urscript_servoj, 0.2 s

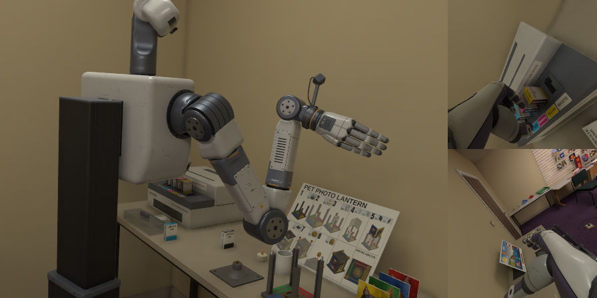R joints 28 13 17 141 120 105 -94, 368 -523 524, 66 -66 -36, -71 -71 0, 96, tips 15 -12 123, 21 106 124, 4 106 125, -13 107 122, -28 104 102. L joints 55 58 -68 90 31 -57 22, 636 423 216, 9 49 -87, -98 22 2, 19, tips 15 -23 124, 15 -69 125, 6 -44 74, -10 -40 66, -21 -39 59. Torso joints 850. Base. Camera -704 -888 632, 78 61 -15, 63 -78 7
servoj([0.4846, 0.2300, 0.3016, 2.4621, 2.0990, 1.8384, -1.6359]) # right
rq_move(0) # right
set_thumb([0.015, -0.012, 0.123]) # right
set_index([0.021, 0.106, 0.124]) # right
set_middle([0.004, 0.106, 0.125]) # right
set_ring([-0.013, 0.107, 0.122]) # right
set_little([-0.028, 0.104, 0.102]) # right
servoj([0.9645, 1.0146, -1.1863, 1.5738, 0.5446, -1.0008, 0.3879]) # left
rq_move(206) # left
set_thumb([0.015, -0.023, 0.124]) # left
set_index([0.015, -0.069, 0.125]) # left
set_middle([0.006, -0.044, 0.074]) # left
set_ring([-0.010, -0.040, 0.066]) # left
set_little([-0.021, -0.039, 0.059]) # left
set_torso([0.850])
set_base([0.000, 0.000, 0.0000])

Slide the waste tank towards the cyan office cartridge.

servoj([0.4851, 0.2301, 0.3007, 2.4613, 2.0978, 1.8387, -1.6357]) # right
servoj([0.9036, 1.1075, -1.1538, 1.6089, 0.7390, -0.8822, 0.3708]) # left
rq_move(227) # left
set_thumb([0.015, -0.027, 0.124]) # left
set_index([0.015, -0.066, 0.125]) # left
set_little([-0.021, -0.039, 0.060]) # left
